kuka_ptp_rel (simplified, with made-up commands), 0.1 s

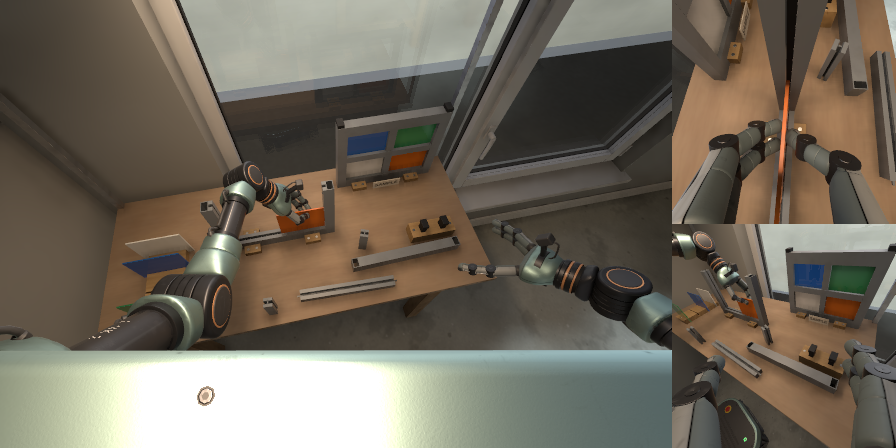R joints -37 61 103 138 -30 -7, 404 -333 1061, 60 65 -48, 71 -70 -7, 126, tips 0 -75 146, 12 74 147, -12 74 147. L joints 25 -3 54 29 -71 7, 576 90 927, 15 -50 -85, -97 -24 -4, 2, tips 0 9 145, 12 -9 146, -12 -9 146. Torso joints 940. Base. Head 0 61. Camera 118 -2 1684, 49 0 -87, 0 -100 0

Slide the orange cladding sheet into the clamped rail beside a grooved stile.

R: PTP_REL {A1 -0.10, A2 0.07, A3 0.06, A4 0.19, A5 0.08, A6 -0.17}
L: PTP_REL {A1 -0.09, A2 0.00, A3 0.16, A4 0.00, A5 -0.05, A6 0.02}
L: GRIP(8.2)
L: SET_thumb({thumb_x 0.0, thumb_y 2.0, thumb_z 0.0})
L: SET_index({index_x 0.0, index_y -1.8, index_z 0.1})
L: SET_middle({middle_x 0.0, middle_y -1.8, middle_z 0.1})
